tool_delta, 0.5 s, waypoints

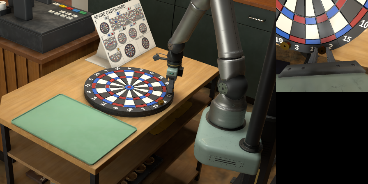R 224 977 1734, 0 100 0, 22 0 98, 27. Base. Camera 1029, 3 50 86, 100 -7 0

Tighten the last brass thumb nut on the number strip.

R502500500500500633489 B500500500
